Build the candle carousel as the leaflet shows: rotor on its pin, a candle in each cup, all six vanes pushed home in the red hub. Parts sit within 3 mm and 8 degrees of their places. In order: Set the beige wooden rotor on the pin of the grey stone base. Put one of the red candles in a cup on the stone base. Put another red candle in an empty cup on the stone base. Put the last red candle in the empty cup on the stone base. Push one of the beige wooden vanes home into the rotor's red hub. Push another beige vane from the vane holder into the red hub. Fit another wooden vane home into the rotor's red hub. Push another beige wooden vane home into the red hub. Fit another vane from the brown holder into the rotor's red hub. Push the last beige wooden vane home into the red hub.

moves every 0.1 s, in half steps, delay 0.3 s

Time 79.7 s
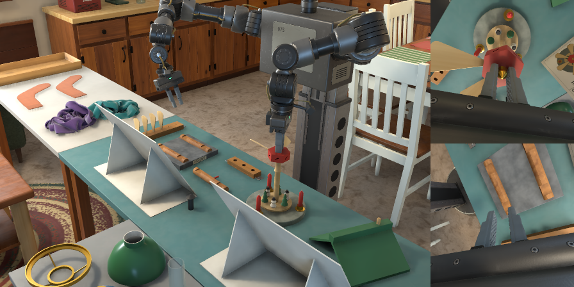C528 R466687685530594484415519450020e459601754 L556677567500600500467500406015e614586570

R436550580512484530500e498528531
R454554556509488522500
R472552533505494513500
R487534512
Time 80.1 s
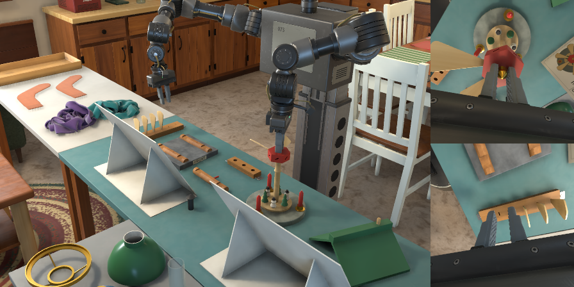C528 R452693704510599495419505442020e460600763 L556677567500600500467500406015e614586570

R497516503
R501504502501498502500
hold
hold
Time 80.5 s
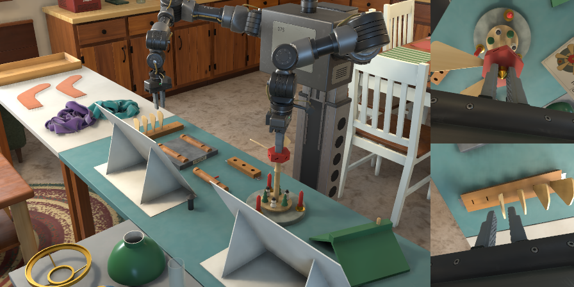C528 R445702712500600499422500437020e459606765 L556677567500600500467500406015e614586570

hold
hold
R499500498
R499498498
hold
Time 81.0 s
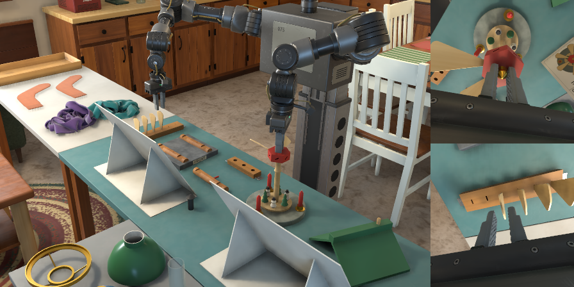C528 R445703712500600499423499437020e459606765 L556677567500600500467500406015e614586570

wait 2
R500510500
R500522500
R502534499e496526495
R502538499e496534500
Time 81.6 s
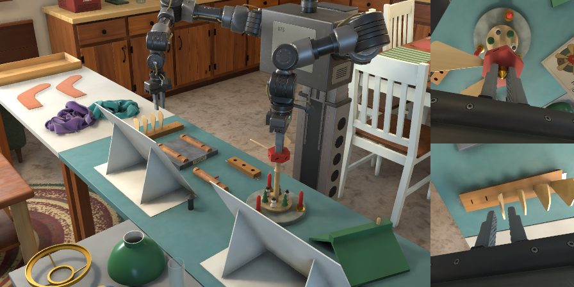C528 R445703712500600499423499437020e459606765 L556677567500600500467500406015e614586570

R500534500e497534497
R500526500500500500500
R500514500
hold
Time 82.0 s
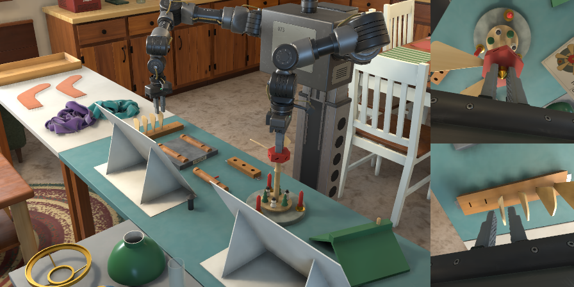C528 R445708712500600500423500437020e458610764 L556677567500600500467500406015e614586570

hold
R500500500500500500480
hold
hold
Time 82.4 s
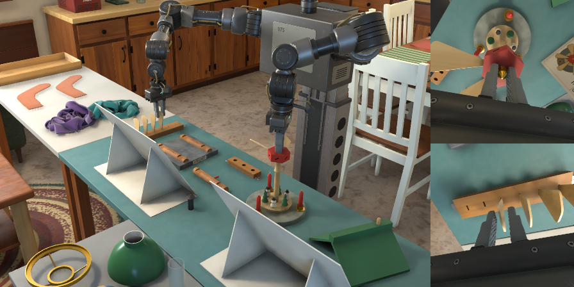C528 R445712712500600500423500437020e458613764 L556677567500600500467500406015e614586570

hold
hold
hold
R500482500 L500500500500502500500
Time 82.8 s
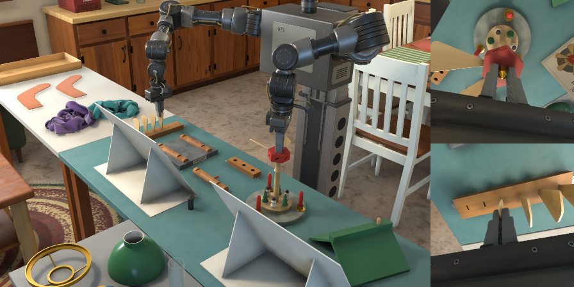C528 R445712712500600500423500437002e458613764 L556677567500600500467500406015e614586570

R501464497499500498500 L500500500500504500500
R504440490498504494500 L502500499500508500500
R510426477495506489500 L502500499500512500500
R519412458492510481500 L502500499500516500500
R528406441490514476500 L500500500500520500500
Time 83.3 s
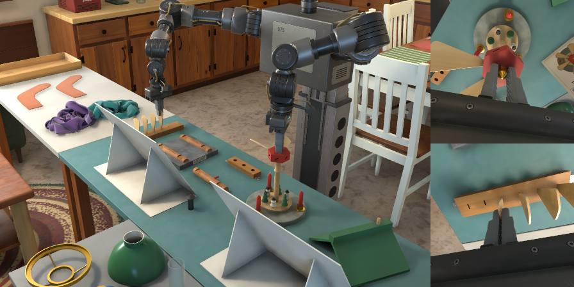C528 R445709712500600500423500437002e458611764 L556677567500600500466500406015e614586570

R538408428489516474500 L500500500500524500500
R547416418489516472500 L500500500500528500500
R557428412488516470500 L500500500500530500500
R563438405488516470500e500486459 L500500500500532500500
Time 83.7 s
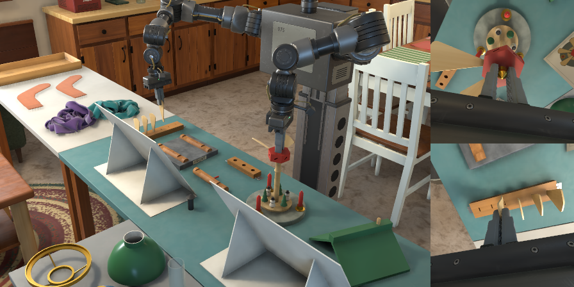C528 R448693705510599495419505442002e459605764 L556677567500600500457500410015e614586570

R568452403488516470500e500496457 L500500500500534500500e500508496
R571462400488516470500e498508458 L500500500500536500500
R576474400486516471500e496524463 L500500500502536499500
R578480399486516471500e495532465 L500500500500536500500
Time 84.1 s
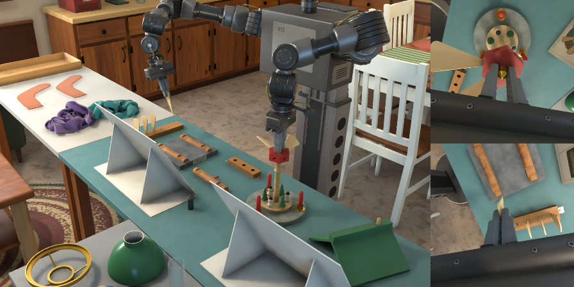C528 R458678688527595485415517450002e459601756 L556677567500600500440500420015e614585570

R578486401485518469500e495542465 L501500502500536500500
R578492401485518469500e495552465 L501500502500536500500
R580498400485518469500e496556465 L500500500500536500500
R580502400485518469500 L500500500500534500500
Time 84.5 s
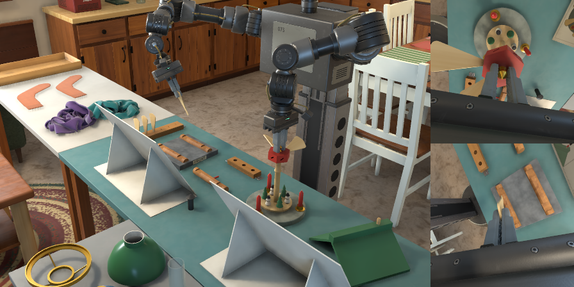C528 R473672669543587474414529457002e459603748 L556677567500600500422500437015e614586570

R581504402485518469500 L500500500500532500500
R581506402485520467500 L500500500500530500500e501504497
R579508403485520467500 L500500500500526500500e501514493
R579510403485520467500 L500500500500522500500
